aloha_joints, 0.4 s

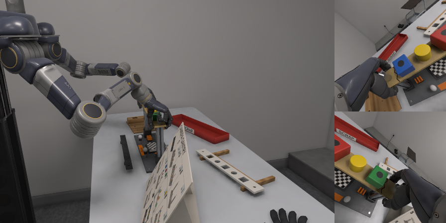R joints 31 51 -78 92 22 -78 53, 550 -86 949, 0 0 -100, 100 1 0, 46, tips 15 15 125, 24 76 126, 6 77 126, -10 40 66, -21 39 59. L joints 62 64 -92 95 41 -60 40, 548 262 951, 0 0 -100, -100 -1 0, 47, tips 15 -16 124, 24 -78 126, 6 -78 125, -10 -40 65, -21 -39 59. Torso joints 660. Base. Camera 334 -1144 1340, 22 93 -29, 97 -24 -2
[1.075, 1.112, -1.603, 1.653, 0.715, -1.052, 0.697, 0.49, 0.015, -0.016, 0.124, 0.024, -0.078, 0.126, 0.006, -0.078, 0.125, -0.010, -0.040, 0.065, -0.021, -0.039, 0.059, 0.534, 0.898, -1.357, 1.600, 0.378, -1.359, 0.923, 0.48, 0.015, 0.015, 0.125, 0.024, 0.076, 0.126, 0.006, 0.077, 0.126, -0.010, 0.040, 0.066, -0.021, 0.039, 0.059, 0.660, 0.000, 0.000, 0.000]

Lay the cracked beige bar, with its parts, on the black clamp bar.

[1.076, 1.111, -1.605, 1.653, 0.712, -1.051, 0.697, 0.24, 0.016, -0.030, 0.122, 0.023, -0.068, 0.124, 0.006, -0.069, 0.124, -0.010, -0.040, 0.061, -0.021, -0.039, 0.055, 0.535, 0.898, -1.358, 1.600, 0.377, -1.358, 0.923, 0.23, 0.016, 0.030, 0.122, 0.023, 0.067, 0.124, 0.006, 0.067, 0.123, -0.010, 0.040, 0.063, -0.020, 0.039, 0.056, 0.660, 0.000, 0.000, 0.000]
